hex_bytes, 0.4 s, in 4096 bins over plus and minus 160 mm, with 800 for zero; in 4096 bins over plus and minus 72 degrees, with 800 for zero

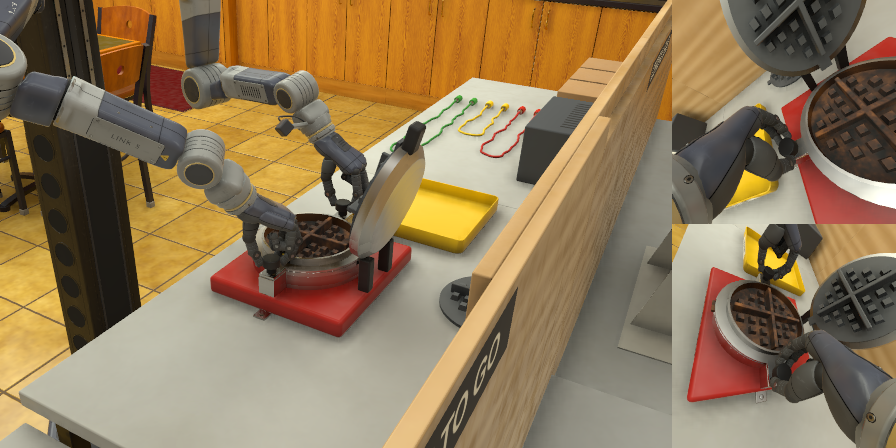R -99 584 967, -1 100 -1, 87 1 49, 21, tips 19 30 124, 25 64 125, 5 68 125, -10 41 63, -22 40 57. L 28 583 1190, 0 100 -1, -91 0 42, 23, tips 15 -29 124, 24 -68 125, 5 -66 124, -11 -43 55, -22 -42 51. Base. Camera 1484, 1 47 88, 100 -3 0

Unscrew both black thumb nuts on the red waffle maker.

7F18018057F98034FCEFC7E175185E80886C8237FA8558268027FE7E080980E7ED8068057FA8067F74FDEB481075B7A57EF8507D97F885F7CD803803811800800800800800800
